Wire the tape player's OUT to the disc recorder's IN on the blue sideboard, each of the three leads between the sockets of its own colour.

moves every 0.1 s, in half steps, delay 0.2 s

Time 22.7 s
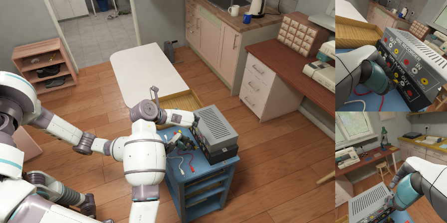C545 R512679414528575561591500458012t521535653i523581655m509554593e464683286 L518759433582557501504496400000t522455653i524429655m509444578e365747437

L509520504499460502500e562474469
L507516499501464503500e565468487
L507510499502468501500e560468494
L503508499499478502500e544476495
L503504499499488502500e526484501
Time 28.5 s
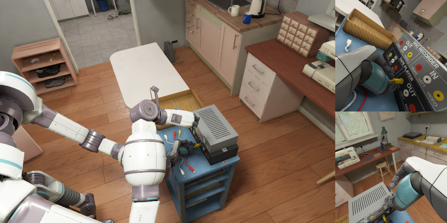C545 R512679414528574561591500458012t521535653i523581655m509554593e464683286 L520767437590534527530496405000t521457653i524428655m509446591e376742438

L504496500
L506496501
L508496501t501492498i501508497m500500499e511494505
L508498501
Lt502490498i501510497m500500497
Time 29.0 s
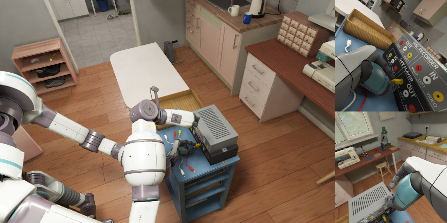C545 R512679414528574561591500458012t521535653i523581655m509554593e464683286 L520766437590534527530496405000t521457653i524428656m509446587e376742438

hold
Lt503489497i502511497m500500497
L505500502500502500500t503487496i502513496m500499497
L506500507498510504500
L506498511497516507500t503486496i502515495m500499497
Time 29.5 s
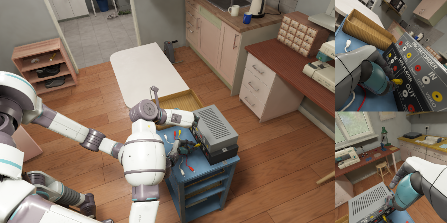C545 R512679414528574561591500458012t521535653i523581655m509554593e464683286 L520766437590534527530496405000t519457653i524429655m509445584e376742439

L506496511497514507500
L510496507
L513498501501502503500
L515500500501502503500
L516500503498502504500
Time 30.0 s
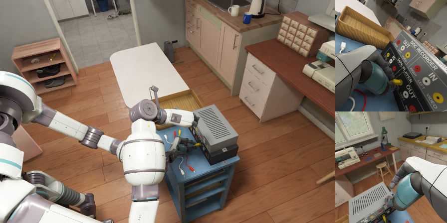C545 R512679414528574561591500458012t521535653i523581655m509554593e463683286 L520765439590539519522496403000t517456653i524431655m509444580e374742444

L515500505t506485496i502514495m500500499
L518498504498502504500
L521500503
hold
hold
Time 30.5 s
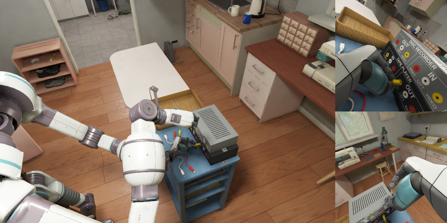C545 R511679414528574561591500458012t521535653i523581655m509554593e463683286 L521765439589541518521496402000t515456653i525432654m509444579e374742444

L517504497501490498500
L517504490502482496500
L519504491502486496500
hold
L516502503
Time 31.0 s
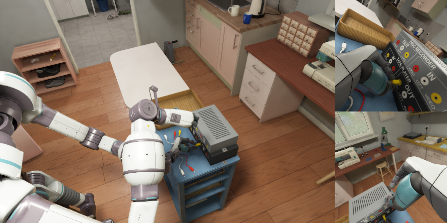C545 R511679414528574561591500458012t521535653i523581655m509554593e464683286 L521765438588540525529496404000t515456653i525432654m509444579e378741439

hold
hold
hold
L515502505499504502500
L513502506499506502500
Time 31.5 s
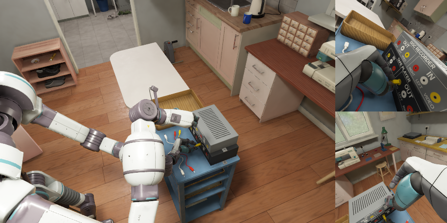C545 R511679414528574561591500458012t521535653i523581655m509554593e463683286 L521765438588540526530496405000t515456653i525432654m509444579e378741438

L516502507499506502500
L521502507
L524500506499502502500
L520500505
L520502505499502502500e514492508
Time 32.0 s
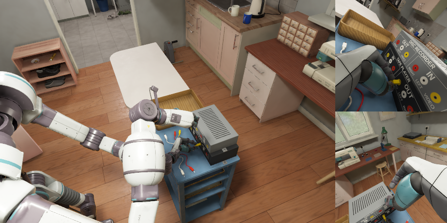C545 R511679414528574561591500458012t521535653i523581655m509554593e463683286 L522765438588541523527496404000t515456653i525432654m509444579e377741440

L518502504e512492508
L518502504
hold
L516502503i502512496
L509502500t508490498i501506498m500500502
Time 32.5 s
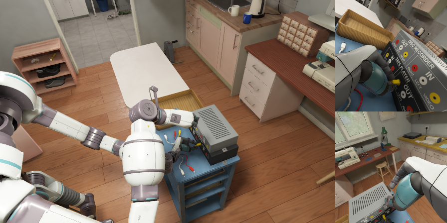C545 R511679414528574561591500458012t521535653i523581655m509554593e464683286 L522765439588542523527496404000t514456653i525432654m509444579e378741441

L503502497t507500500i499496500m500504506
L502502496t507506501i499490501m500501511
Lt506507501i498489501m500500509
L503496499t505507500i499491500m500499506
L500490500t501503500i499497500
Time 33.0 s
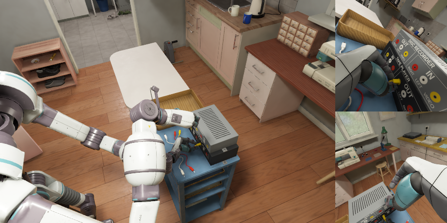C545 R512679414528575561591500458012t521535653i523581655m509554593e464683286 L522765438588542522526496404005t521461653i524424655m509446589e377741441

L495482498t500500499m500500502
L491476496500502500500t499499500i500501500
L487476494499508502500
L484482493501516503500
L479486488501526503500e461506553
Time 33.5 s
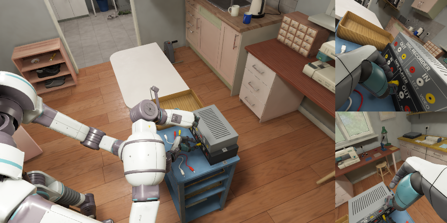C545 R512679414528574561591500458012t521535653i523581655m509554593e464683286 L521761437588542521525496403009t522463653i523421655m509446592e376741441

L477486479502534505500e457502562
L476486470502536505500e458500560
L479490460502536505500e461498553
L479500453502538505500e467498549
L482502452502538505500e472494549
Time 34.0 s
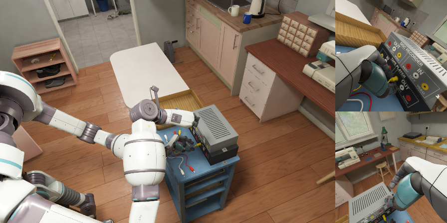C545 R512679414528574561591500458012t521535653i523581655m509554593e463683286 L515758431589546499500498400009t521463653i523421655m509446592e367742453

L484506453499538506500e477490547
L487510455499536506500e484486545
L489516456502536505500e491484544
L491524457502538505500
L496530461501538507500
